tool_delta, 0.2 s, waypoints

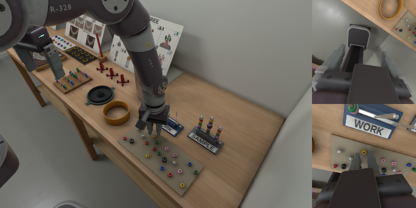R -9 546 416, 0 100 0, 97 0 -25, 21. L -321 299 449, 0 100 0, 93 0 -37, 94. Base. Camera 592, -1 70 71, 100 1 0

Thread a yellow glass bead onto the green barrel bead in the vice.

R500500502500500500500 L500500500 B500500500
